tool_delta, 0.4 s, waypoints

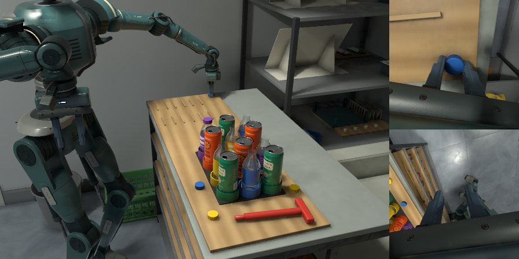R -293 430 779, 0 100 0, -97 0 -23, 36. L 71 737 1799, 0 100 -1, 3 1 100, 30. Base. Camera 763, -1 46 89, 100 2 0

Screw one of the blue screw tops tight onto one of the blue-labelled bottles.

R500500500 L500500475500500500495 B500500500
